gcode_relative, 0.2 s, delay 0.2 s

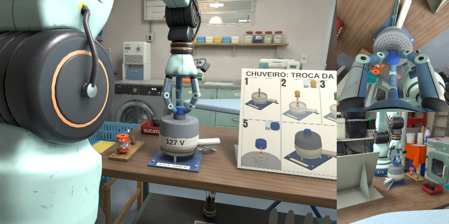R 380 70 951, 1 0 -100, -81 -59 0, 23, tips 0 -19 146, 17 10 146, -17 10 146. Base. Camera -176 -263 1079, 81 54 -21, 56 -83 2

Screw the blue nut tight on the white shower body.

G91 G1 X0.3 Y0.9 Z0.1 A0.0 B0.0 C3.6 S27.9
M100 (thumb) 0.0 -7.4 1.3
M100 (index) 8.4 5.2 2.4
M100 (middle) -8.2 5.0 2.2
